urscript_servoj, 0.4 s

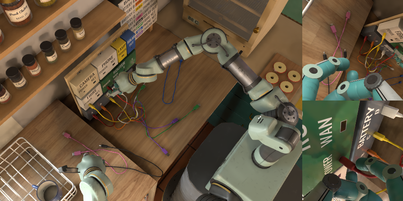R joints 110 10 -124 84 -111 38 91, 669 34 167, 55 34 -77, -83 33 -45, 22, tips 0 28 101, 13 7 147, -13 6 146. L joints 128 78 -107 121 -108 77 0, 486 339 298, 58 -27 -77, 70 -32 64, 20, tips 0 -28 100, 12 -7 146, -11 -7 146. Torso joints 388. Base. Camera 148 435 1333, 27 -36 -89, -77 -64 2
servoj([1.9186, 0.1817, -2.1684, 1.4609, -1.9325, 0.6681, 1.5871]) # right
rq_move(216) # right
set_thumb([0.000, 0.028, 0.101]) # right
set_index([0.013, 0.007, 0.147]) # right
set_middle([-0.013, 0.006, 0.146]) # right
servoj([2.2311, 1.3528, -1.8689, 2.1148, -1.8935, 1.3417, -0.0025]) # left
rq_move(219) # left
set_thumb([0.000, -0.028, 0.100]) # left
set_index([0.012, -0.007, 0.146]) # left
set_middle([-0.011, -0.007, 0.146]) # left
set_torso([0.388])
set_base([0.000, 0.000, 0.0000])

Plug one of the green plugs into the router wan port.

servoj([1.9705, 0.2004, -2.1878, 1.5217, -1.9306, 0.6702, 1.6275]) # right
rq_move(218) # right
set_thumb([0.000, 0.028, 0.102]) # right
set_index([0.012, 0.007, 0.146]) # right
set_middle([-0.012, 0.005, 0.146]) # right
servoj([2.2341, 1.3519, -1.8674, 2.1140, -1.8921, 1.3457, -0.0039]) # left
rq_move(218) # left
set_thumb([0.000, -0.029, 0.102]) # left
set_index([0.012, -0.008, 0.146]) # left
set_torso([0.387])
